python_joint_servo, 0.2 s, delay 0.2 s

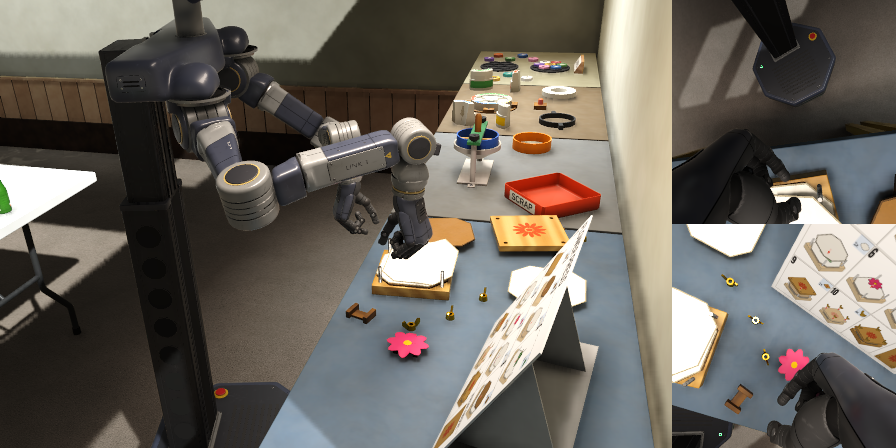R joints 61 82 -78 77 83 -103 45, 452 -349 1049, -58 35 -74, 64 -37 -67, 9, tips 15 30 125, 15 64 126, 7 43 74, -10 40 66, -22 39 59. L joints -11 56 -64 82 46 -106 -91, 414 -77 965, 66 13 -74, 73 14 67, 10, tips 15 -29 124, 15 -64 125, 7 -44 74, -10 -40 66, -21 -39 59. Torso joints 651. Base. Camera 399 -1498 1658, -4 90 -44, 100 2 -5
right.servo_j([1.066, 1.433, -1.360, 1.340, 1.454, -1.800, 0.791])
right.gripper.move(0.009)
right.move_thumb(0.015, 0.030, 0.125)
right.move_index(0.015, 0.064, 0.126)
right.move_middle(0.007, 0.043, 0.074)
right.move_ring(-0.010, 0.040, 0.066)
right.move_little(-0.022, 0.039, 0.059)
left.servo_j([-0.190, 0.986, -1.122, 1.436, 0.805, -1.858, -1.584])
left.gripper.move(0.010)
left.move_thumb(0.015, -0.029, 0.124)
left.move_index(0.015, -0.064, 0.125)
left.move_middle(0.007, -0.044, 0.074)
left.move_ring(-0.010, -0.040, 0.066)
left.move_little(-0.021, -0.039, 0.059)
torso.move(0.651)
base.move(0.000, 0.000, 0.000)

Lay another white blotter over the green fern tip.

left.servo_j([-0.255, 0.980, -1.041, 1.344, 0.730, -1.898, -1.223])
left.gripper.move(0.004)
left.move_thumb(0.015, -0.031, 0.124)
left.move_index(0.015, -0.062, 0.125)
left.move_little(-0.021, -0.039, 0.060)
